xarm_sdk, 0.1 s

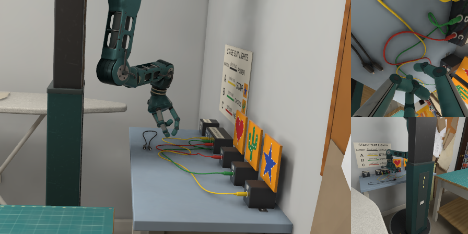R 252 95 68, 30 -37 -88, 55 -68 48, 29, tips 0 29 106, 17 10 152, -17 10 152. Base. Camera -31 -1554 491, 18 96 -21, 98 -17 7
arm.set_servo_cartesian([251.9, 95.0, 67.5, 151.4, 0.1, 38.9])
arm.set_gripper_position(168)
arm.move_thumb(0.0, 29.5, 106.3)
arm.move_index(16.9, 9.8, 152.1)
arm.move_middle(-17.1, 9.9, 152.5)
base.move(0.0, 0.0, 0.0)

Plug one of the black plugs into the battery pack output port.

arm.set_servo_cartesian([223.0, 94.0, 74.3, 154.3, 0.0, 24.5])
arm.set_gripper_position(166)
arm.move_thumb(0.0, 29.5, 106.2)
arm.move_index(16.5, 10.1, 151.2)
arm.move_middle(-17.0, 9.9, 152.5)
base.move(0.1, 0.0, 0.0)
